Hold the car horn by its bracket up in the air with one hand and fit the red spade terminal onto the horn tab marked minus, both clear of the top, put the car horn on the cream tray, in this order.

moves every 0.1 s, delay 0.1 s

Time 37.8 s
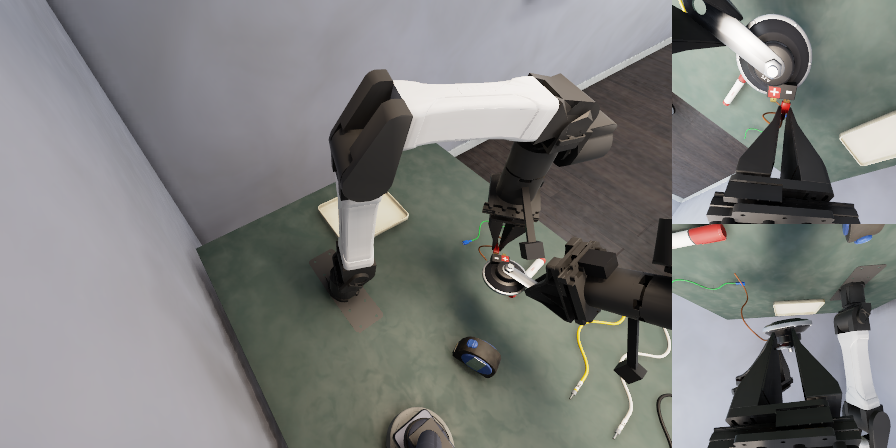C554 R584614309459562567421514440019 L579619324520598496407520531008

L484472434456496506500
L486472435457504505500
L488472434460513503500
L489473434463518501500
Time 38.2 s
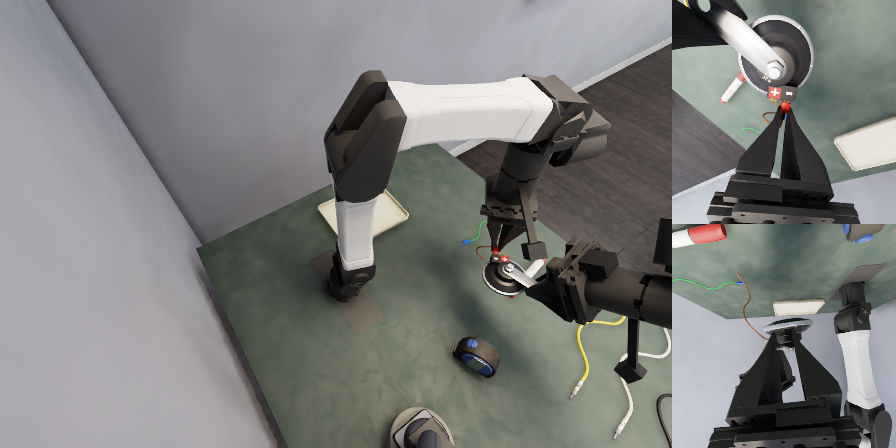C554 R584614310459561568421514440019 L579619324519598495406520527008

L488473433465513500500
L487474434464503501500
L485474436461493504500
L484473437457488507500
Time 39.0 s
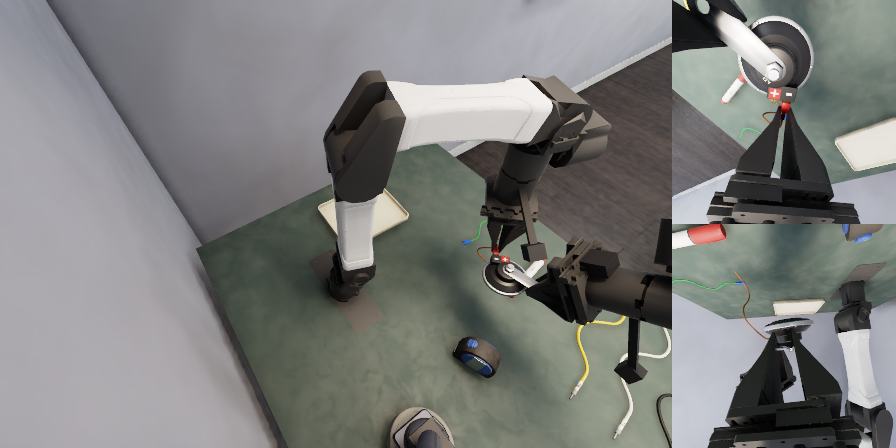C554 R584614309459561568421513440019 L579619323519598495406520528008

L487473434465513500500
L486474435465504501500
L486474436464500502500
L486474436463499503500
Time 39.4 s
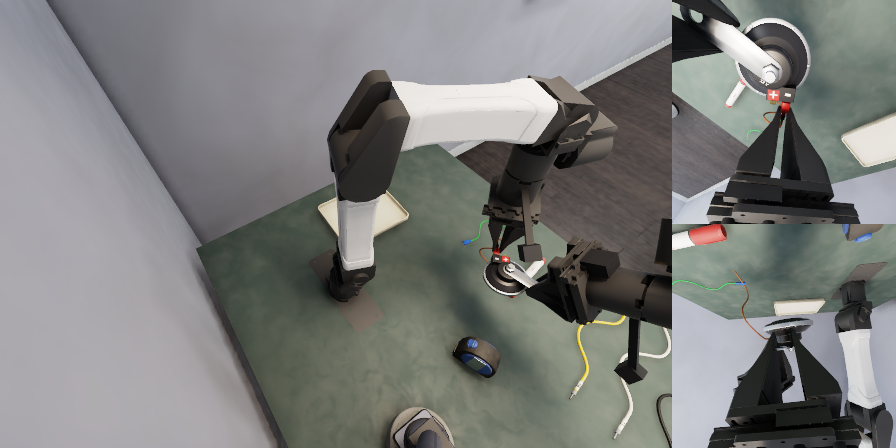C554 R584614309459561568421513440019 L579619323521598497408521533008

hold
hold
hold
hold
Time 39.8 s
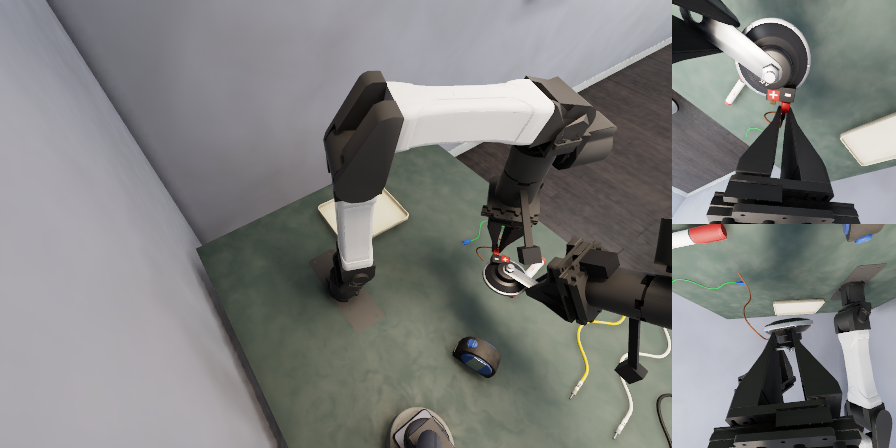C554 R584614309459561568421514440019 L579619323521598498408521533008

hold
hold
hold
L486474437459497505500
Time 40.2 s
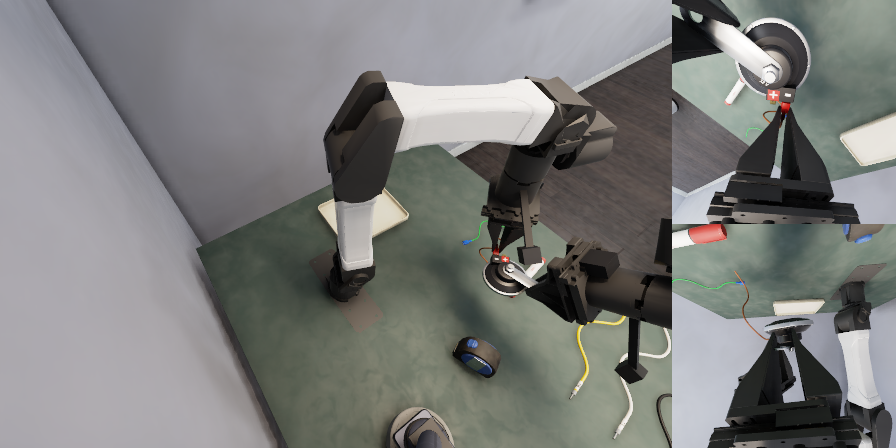C554 R584614309459561568421514440019 L579619323521598498408521533008

R524440562 L485474437456494507500
L483473437454490508500
R524441562 L483472437452489509500
L484471437453496508500
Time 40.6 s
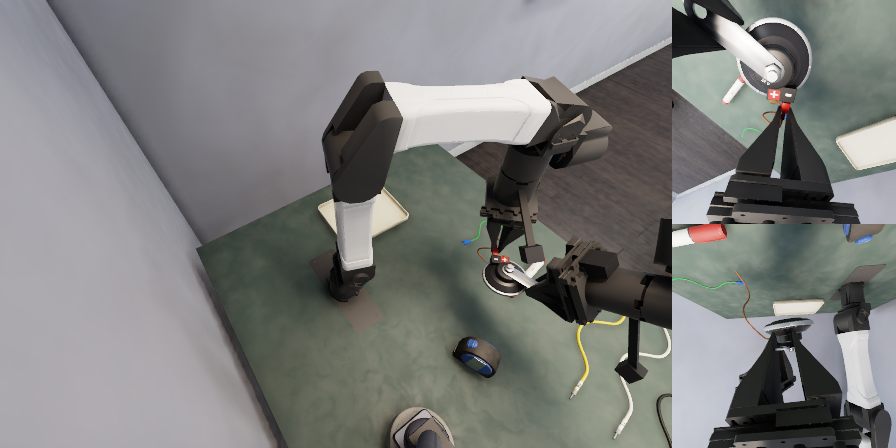C554 R584614310459561568422514440019 L578619323521598495405521522008

L485470437456506506500
L487470435460515503500
L488471434464520501500
L487472434465513500500
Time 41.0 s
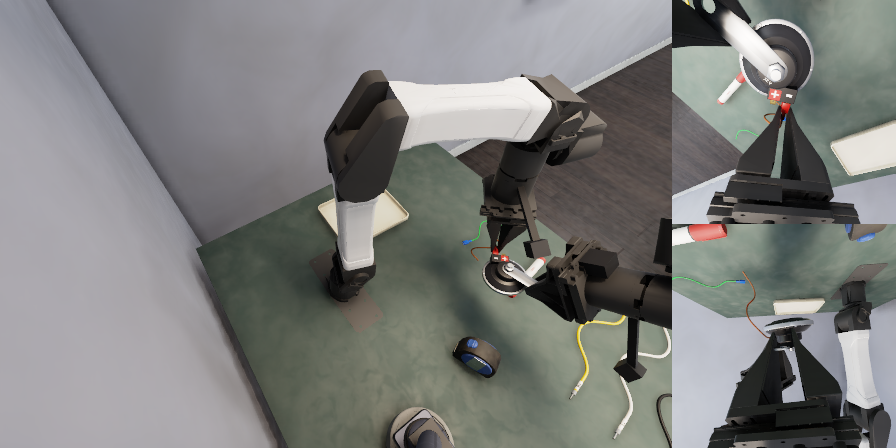C554 R584614310459561568421514440019 L579619323518598493406520528008

L487473435465504501500
L486473436464500502500
hold
L487473437462500503500
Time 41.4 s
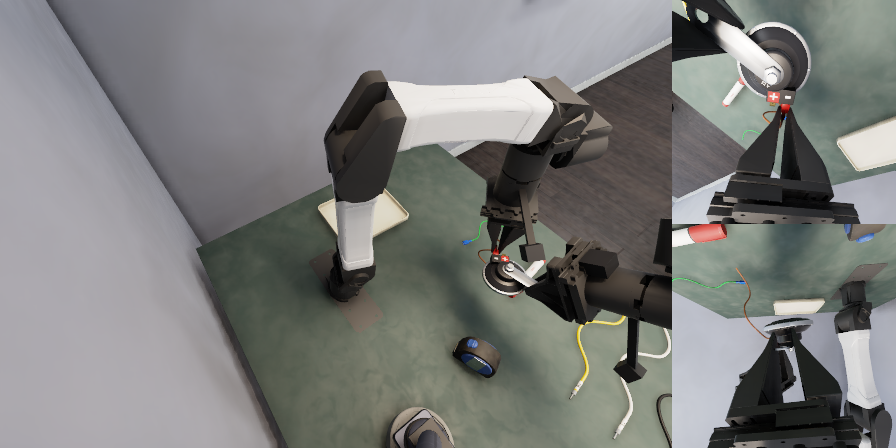C554 R584614310459561568421514440019 L579619323520598495407521529008

hold
L487474437
L487474437461502504500
hold
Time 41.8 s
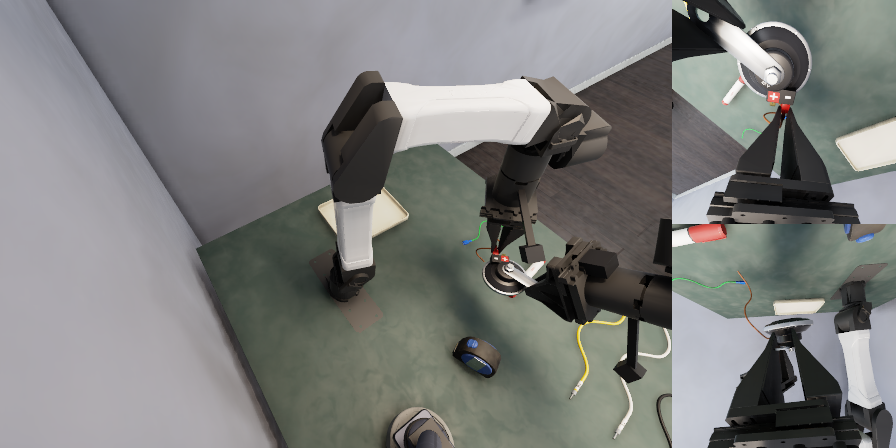C554 R584614310459561568421514440019 L579619323521598495406521528008

hold
hold
hold
hold
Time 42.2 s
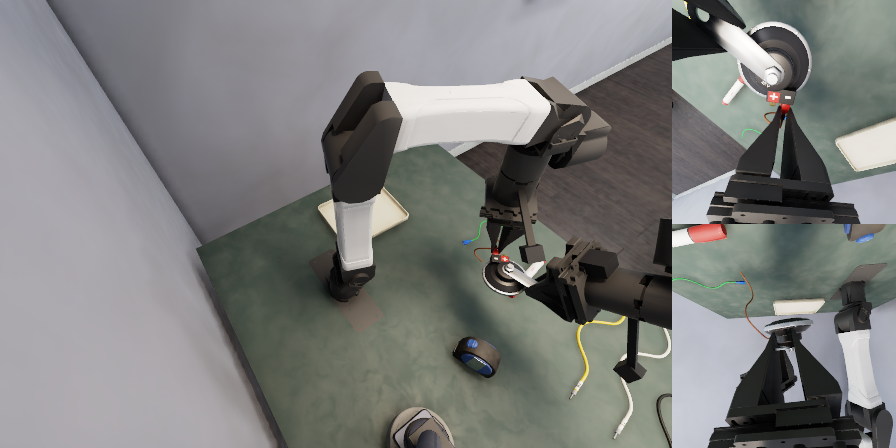C554 R584614310459561568421514440019 L579619323521598495406521528008

hold
hold
R521450554533508491500 L488478446465502504500
R517459546528506493500 L490482455469501504500
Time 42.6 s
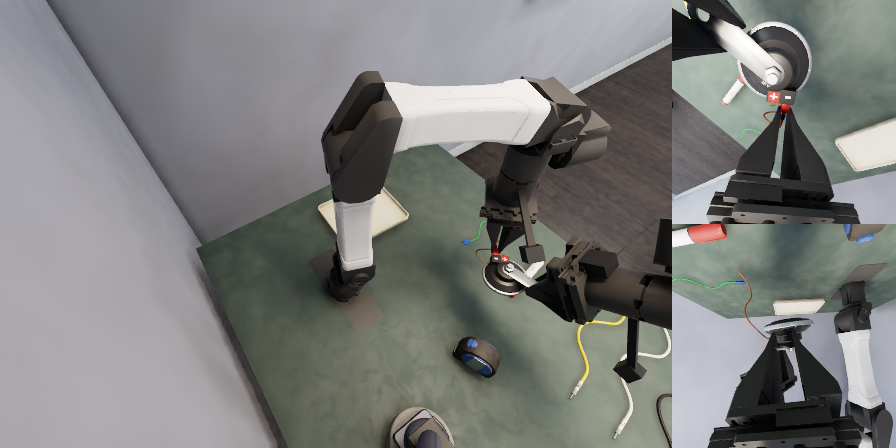C554 R584614310459561568421514440019 L578619323521598495406521528008

R513468538522505494500 L492486464474500504500
R509477530517503496500 L494490472480500503500
R505485521512502497500 L496493480486500502500
R501493512507500499500 L498496489492499501500
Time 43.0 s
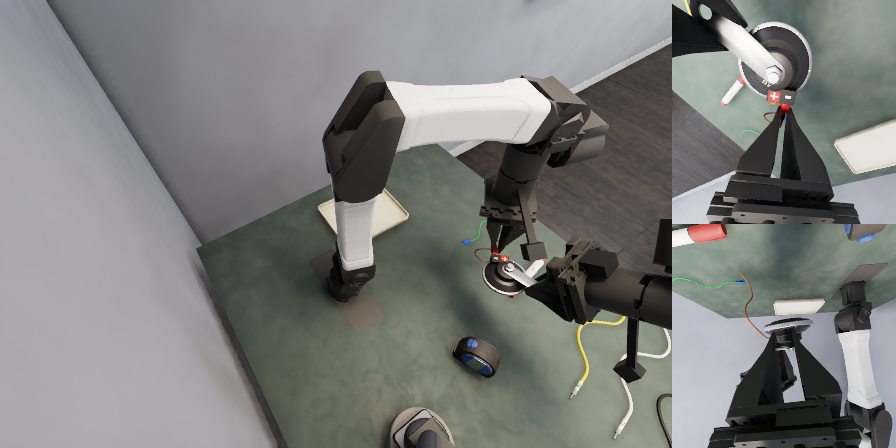C554 R584614309458561567421513439019 L578619324520598495406520526008

R498499503502499500500 L500499498498498501500
R495505494497498502500 L502501506502498500500
R493508487494497503500 L502502512506497500500
R492511482491497503500 L503502516508497500500
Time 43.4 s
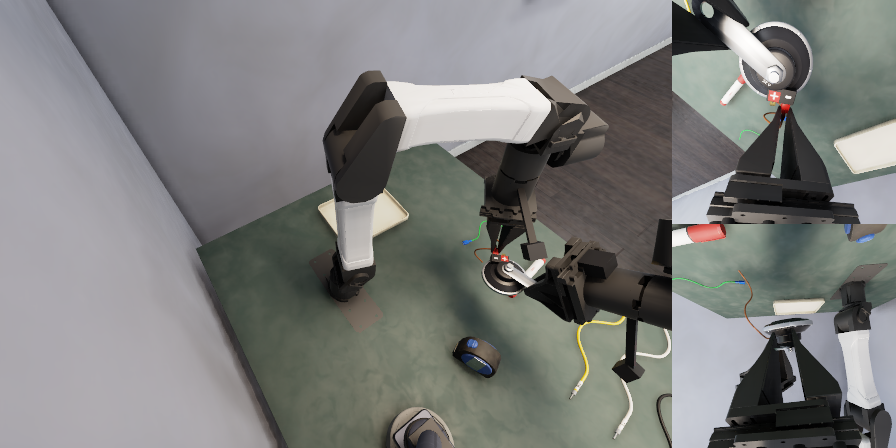C554 R582615309457561566422512438019 L578620325519598496405520525008

R493511482491497503500 L503502515509497500500
R494510484 L503502513507498500500
R498505492496499501500 L501500504503498500500
R501500500500500500500 L500499496498499500500
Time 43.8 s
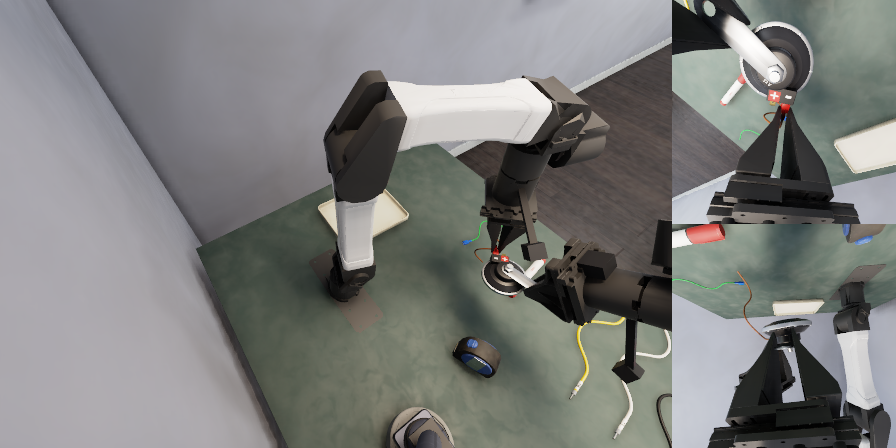C554 R582615308457561566422512438019 L579620325519598496405520525008

R501499502501500499500 L499499495
R501499502 L499499495497499500500
hold
hold
L499499497498499500512
R501499502501500500500
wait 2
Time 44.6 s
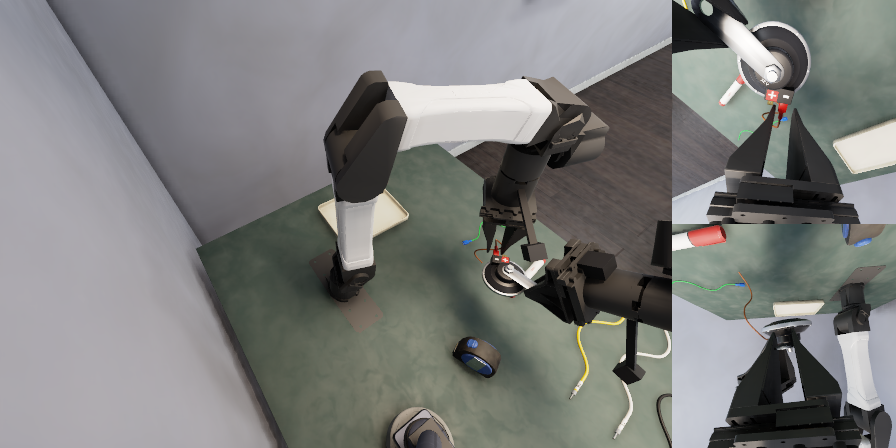C554 R583615308457562566422511438019 L578620325519598496405519525020

hold
hold
L500496500
L499492503499500500510
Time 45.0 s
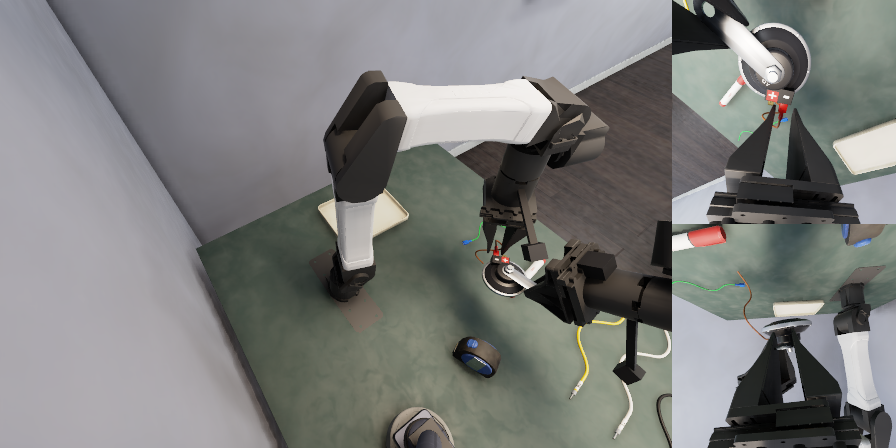C554 R583615308457562566422511438019 L578620325519598495405520525020

L496486510
L490482519500502501506
L476485532500506503500
R499497503 L463490541501510504500
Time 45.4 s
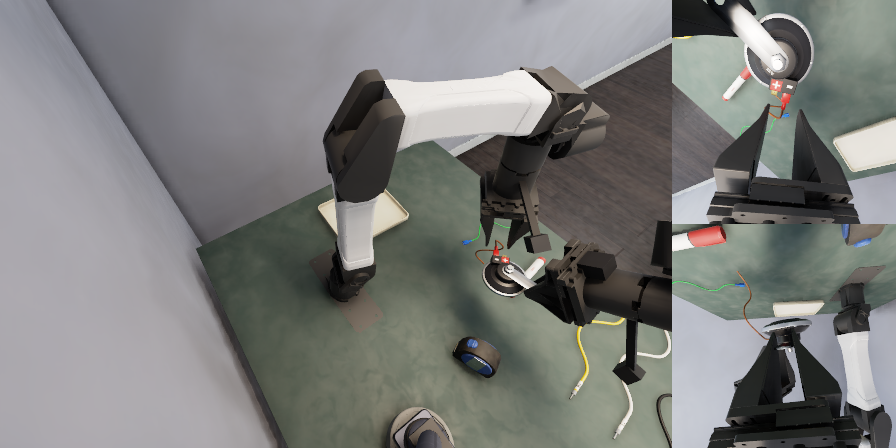C554 R583615308457562566422511438019 L578616329521598496405521523033

R497498505 L457496541501513504500
R494498508 L457499535502515502500
R492497510 L461502527502516500500
R491496512502501501500 L465503524502515499504
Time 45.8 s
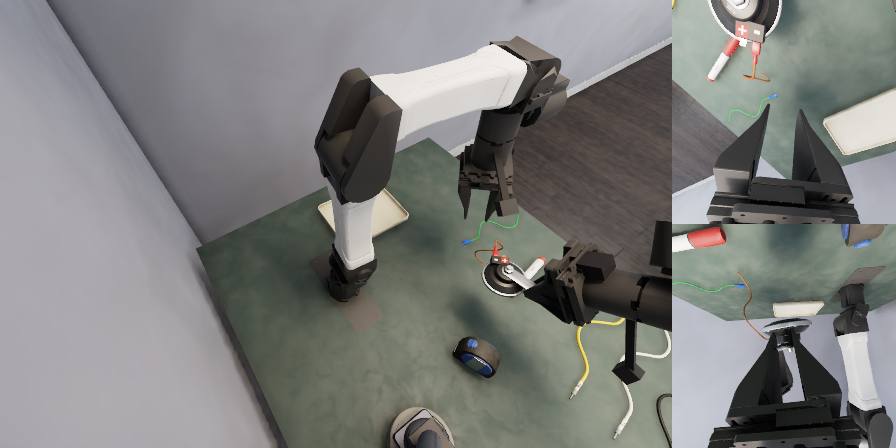C554 R582616309457562565423511438019 L568614342518598498406518528033

R489496515 L467504524502515499500
R486496519502503502500 L468504525502514500500
R483495523 L469504525502514501500
R482494527503504502500 L469504525502514501500
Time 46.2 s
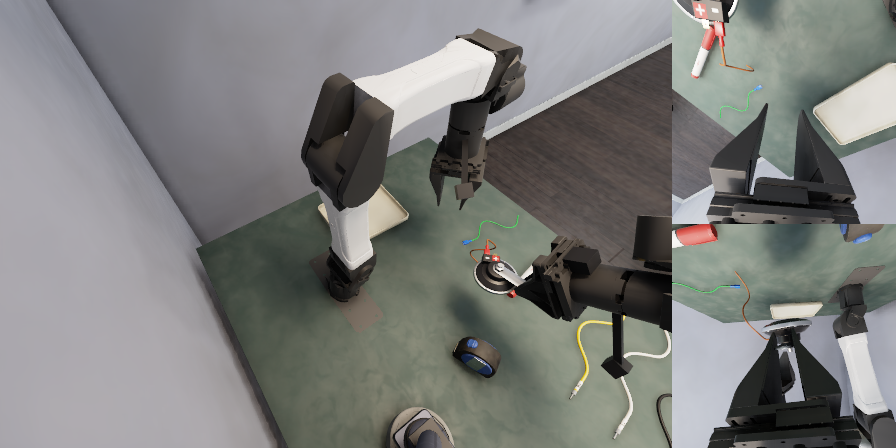C554 R578617311456563564423510437019 L558615350518598498409517536037

R481494529504504503500 L469504525503514501500
R481493531504504503500 L469504525504514501500
R480493531504504503500 L470504525505514500503
R479491531504504503500 L470505527506513500504
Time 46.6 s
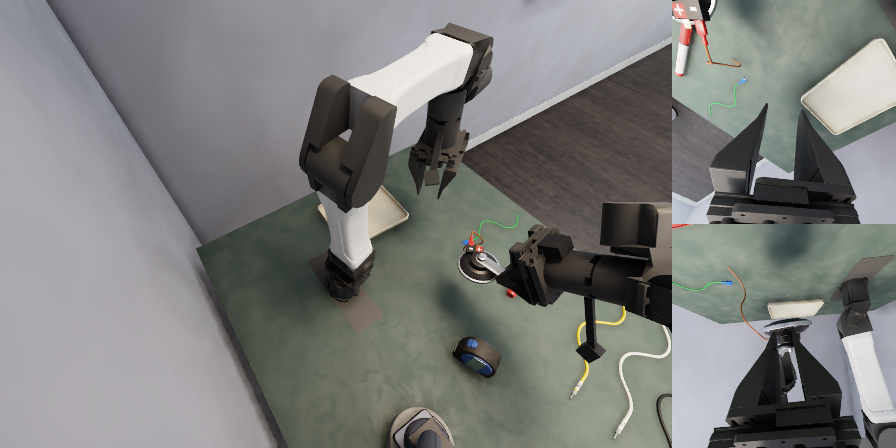C554 R571617318456563564421508439019 L548617360517599500412515545040

R479492530504505503500 L470505528506513501500
R479493530503505503500 L470505530506513502500
R478494530503505503500 L470505531505513503500
R478494531 L469506532505513504500
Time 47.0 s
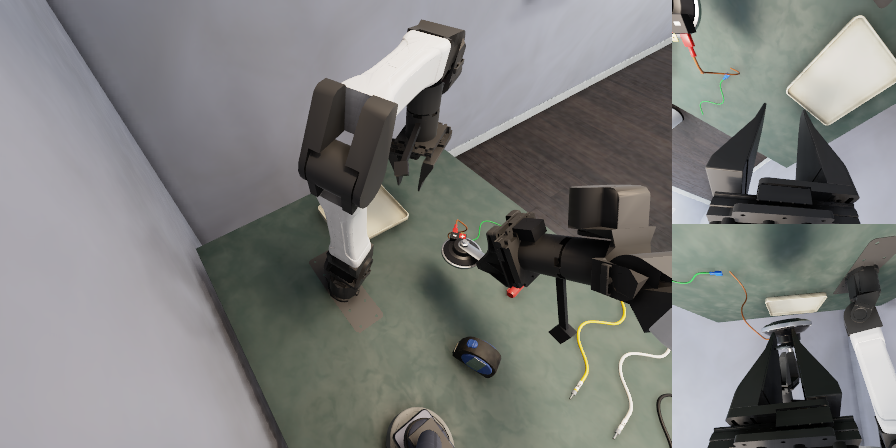C554 R565617325457562566420507441019 L539618367515599503416512552041

R478495529503504503500 L469506532503513505503
R478496529503504503500 L468506532502513506500
R478497528502504503500 L468505532500513506500
R477497527502504503500 L467504531499513506500
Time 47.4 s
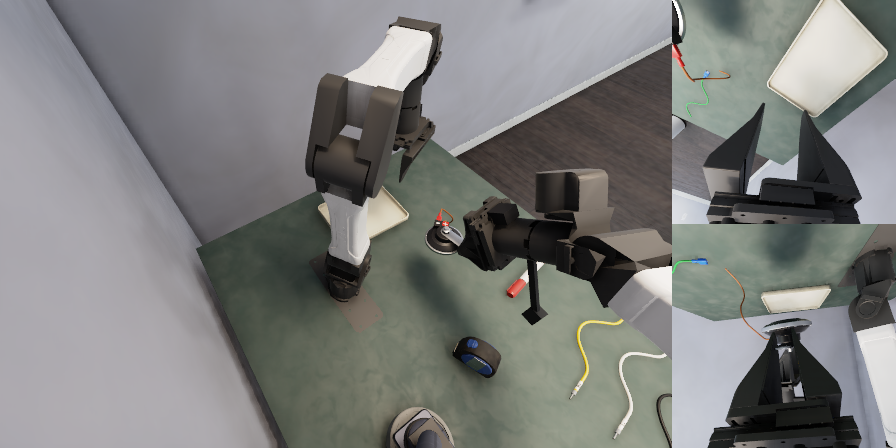C554 R559617332457561567419506442019 L531620375512599503419508558044

R478499526502505503500 L467503529500513506500
R479503524501505503500 L467503528500513506500
R481506523 L467502527501513505500
R481508524501504503500 L467503528501512505504
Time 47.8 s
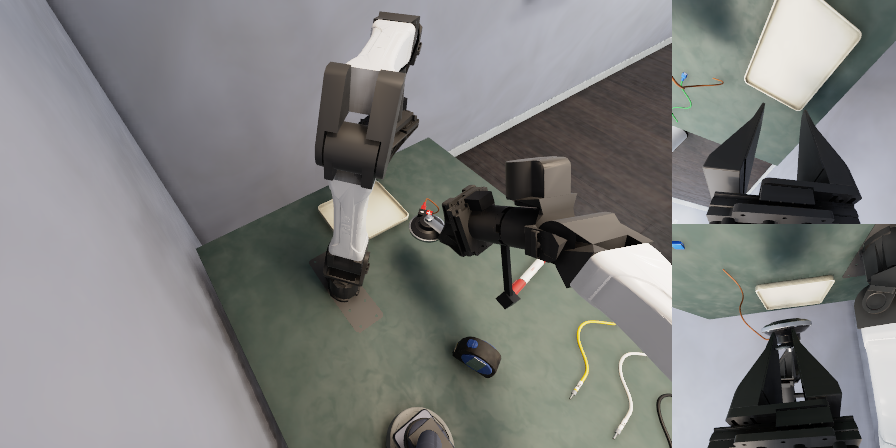C554 R552618339458560568417505444019 L522621384508600502424504565044

R481509523501504503500 L467503528501512504500
R481511523501504503500 L467504528501512504500
R481512523501504503500 L468505528501512504500
R479513525502504504500 L467505530502513504500
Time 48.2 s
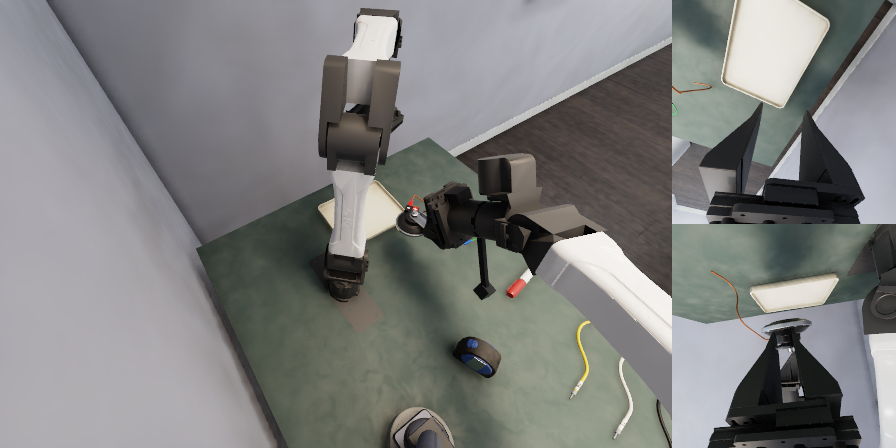C554 R545623345459560568416502446019 L512622393504600502430501571048

R475518530502504504500 L462506536502514505500
R470522535502505505500 L458506542503515505503
R466525539503505505500 L460506541503514505500
R466527539503506505500 L466504534502513505500
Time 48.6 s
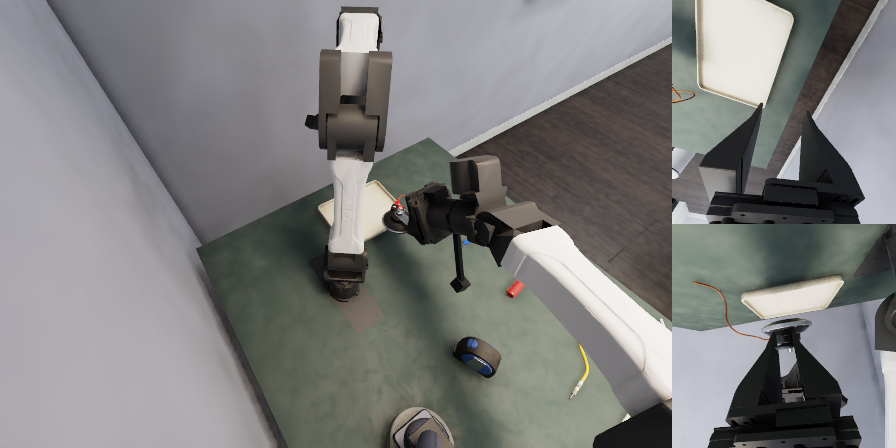C554 R538630352459560569414500448019 L503624402502600503435499576051

R471527533504505505500 L477503522
R478526526505505505500
R486521518
R490511517
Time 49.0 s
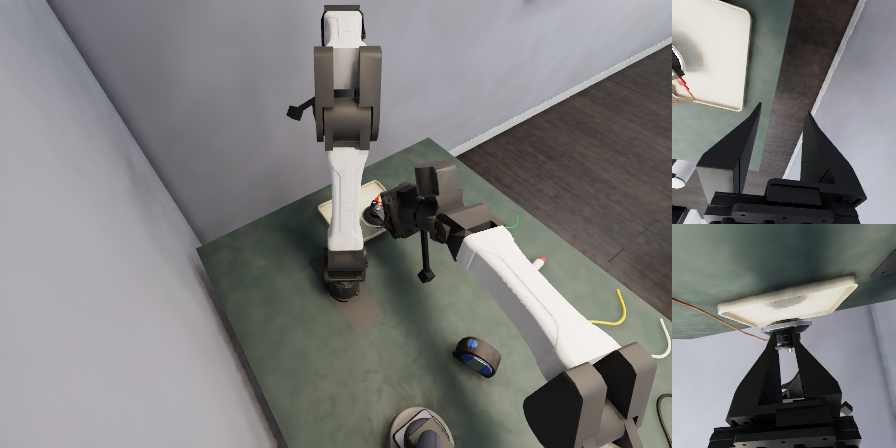C554 R530641360459558570413498451019 L496625409499600505442496581051

R493500516507502504500 L498500502
hold
hold
hold
